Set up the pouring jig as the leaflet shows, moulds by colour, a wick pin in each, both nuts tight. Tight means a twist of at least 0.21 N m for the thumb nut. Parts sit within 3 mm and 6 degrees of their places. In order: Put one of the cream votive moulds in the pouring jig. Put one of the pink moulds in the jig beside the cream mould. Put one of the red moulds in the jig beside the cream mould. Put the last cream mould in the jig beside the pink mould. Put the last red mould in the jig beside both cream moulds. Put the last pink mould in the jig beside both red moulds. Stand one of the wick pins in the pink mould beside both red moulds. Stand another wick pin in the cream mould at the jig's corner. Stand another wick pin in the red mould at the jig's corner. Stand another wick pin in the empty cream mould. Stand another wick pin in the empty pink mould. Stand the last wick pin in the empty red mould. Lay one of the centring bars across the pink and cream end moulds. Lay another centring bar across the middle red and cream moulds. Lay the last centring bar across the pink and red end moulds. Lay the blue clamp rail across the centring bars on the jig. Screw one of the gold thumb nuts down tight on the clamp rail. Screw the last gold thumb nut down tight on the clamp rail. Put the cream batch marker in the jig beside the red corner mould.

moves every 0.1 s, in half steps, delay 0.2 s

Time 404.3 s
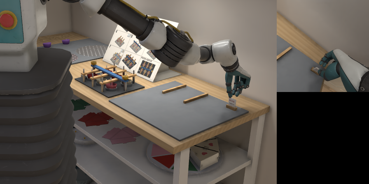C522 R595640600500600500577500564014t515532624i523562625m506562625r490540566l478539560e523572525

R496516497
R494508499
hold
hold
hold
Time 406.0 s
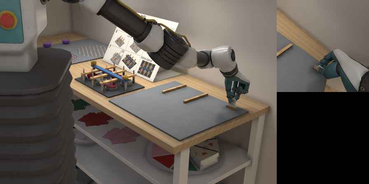C522 R595645599500600500577500564001t515538624i524554625m507553626r490540566l479539559e521574527

Rm499491496r500500497
Rr500500497l500500498
Rr500500497l500500498
R496494499
R496490499r500501497l500501498
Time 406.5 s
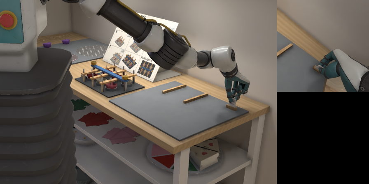C522 R595645599500600500577500564000t515539624i523554625m506553626r490540561l479539555e521574527

R496482499
R498474498
R496468499500502500500m500491495r499501499l500501499
R480464509
R463464521
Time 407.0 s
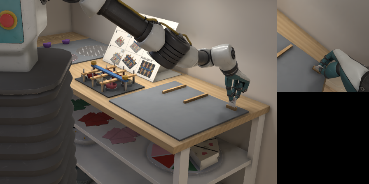C522 R595642599500600500577500564000t515539624i523554625m506553626r490541557l479540553e522573525

R442474536500502500500t501516494r500501499l500501499
R429484544500504502500
R427492546
R438496539500502500500
R451502529500502500500
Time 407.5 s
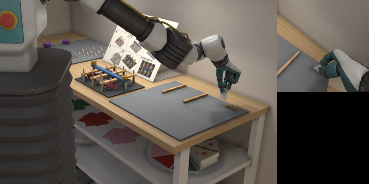C522 R585636606500600500578500563000t516539624i523554625m507552625r490542556l478542551e523573522

R465500521
R480500511
hold
hold
hold
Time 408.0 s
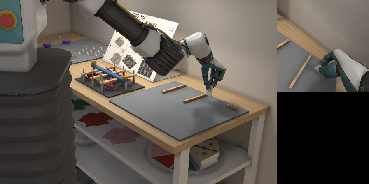C522 R574637613500600500579500562000t516539624i523554625m507552625r490542556l478542551e518579525

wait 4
R500496498
hold
hold
hold
B501504503
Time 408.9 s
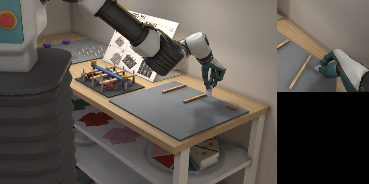C522 R574637613500600500579500562000t516539624i523554625m507552625r490542556l478542551e518579525

B504516511
B507531522
B510543532
B511549536
B511548534
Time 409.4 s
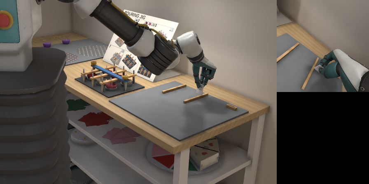C522 R562637622499600500576501565000t516539624i523554625m507552625r490542556l478542551e511578530

B509539528
B505524518
hold
hold
hold
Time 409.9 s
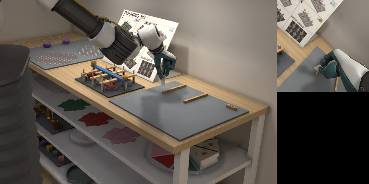C522 R528636641500600500569500572000t516539624i523554625m507552625r490542556l478542551e487579546

hold
hold
hold
hold
hold
